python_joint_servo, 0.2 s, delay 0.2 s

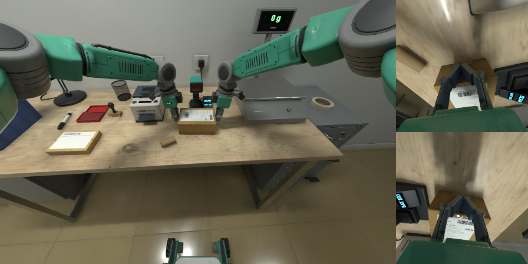R joints 113 3 37 67 -35 -54 -55, 621 -92 50, 0 12 -99, -100 0 0, 0. L joints 105 11 55 67 -57 -63 -46, 620 99 50, 0 -12 -99, 100 0 0, 0. Torso joints 333. Base. Head 0 45. Camera 126 0 459, 70 0 -71, 0 -100 0
right.servo_j([1.969, 0.047, 0.637, 1.164, -0.606, -0.950, -0.965])
right.gripper.move(0.000)
left.servo_j([1.830, 0.198, 0.967, 1.175, -0.999, -1.100, -0.801])
left.gripper.move(0.000)
torso.move(0.333)
base.move(0.000, 0.000, 0.000)
head.move(-0.001, 0.786)

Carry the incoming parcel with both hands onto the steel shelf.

right.servo_j([2.021, 0.052, 0.658, 1.187, -0.584, -0.975, -0.960])
left.servo_j([1.879, 0.201, 0.981, 1.200, -0.970, -1.120, -0.792])
